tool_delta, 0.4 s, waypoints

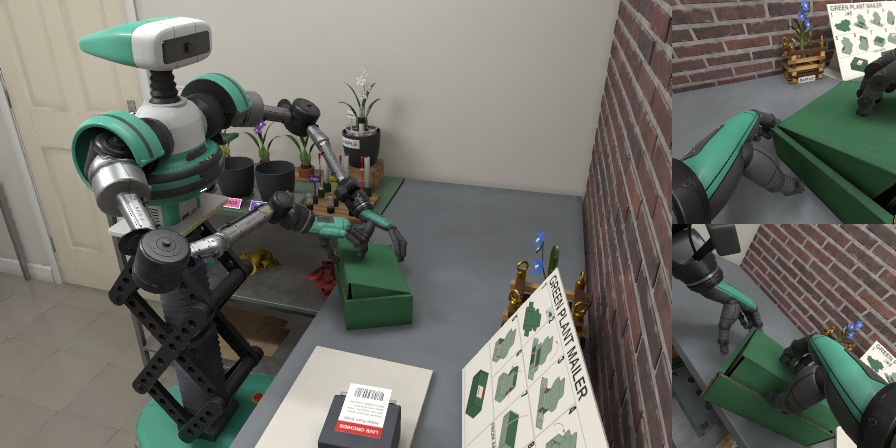R 5 688 1195, 34 94 3, 94 -34 10, 50, tips 16 14 124, 21 79 126, 4 80 126, -13 78 121, -27 76 109. L 94 754 1288, -4 82 -56, -93 17 32, 83, tips 15 2 124, 21 -96 126, 4 -96 125, -12 -96 122, -27 -94 107. Base. Camera 1650, -2 45 89, 100 4 0

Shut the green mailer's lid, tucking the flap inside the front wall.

R499488516529501500496t499503500i499500500m500497500r500501500l500506500 L500500500500500500499t500500500i500500500m500500500r500500500l499497499 B500500500
